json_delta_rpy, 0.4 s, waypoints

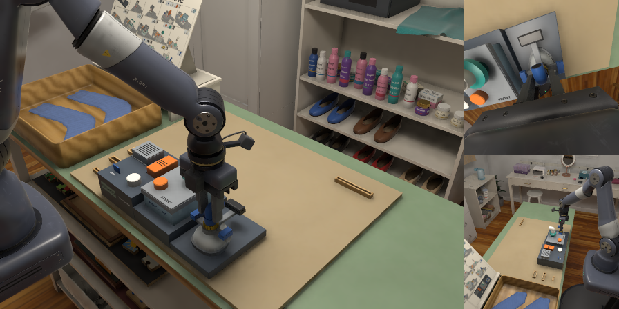R 380 -265 116, 0 0 -100, 3 -100 0, 30. Base. Camera -69 -800 716, 58 60 -56, 71 -70 -2

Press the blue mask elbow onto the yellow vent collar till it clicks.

{"arm": {"position": {"x": 0.0, "y": 0.0, "z": 30.0}, "rotation": {"roll": -0.2, "pitch": 0.0, "yaw": -0.2}}, "base": {"forward": 0.1, "left": 0.0, "turn_left": 0.0}}
